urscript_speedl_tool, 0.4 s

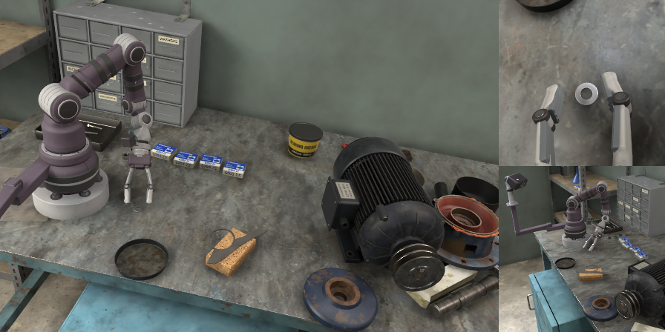R -181 680 826, 9 69 -72, -99 0 -13, 37. Camera 711, 7 56 83, 99 -12 0

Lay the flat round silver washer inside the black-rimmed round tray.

speedl(in_tool([-0.004, 0.001, 0.007, 0.00, 0.00, 0.00]), a=5)
rq_move(153)
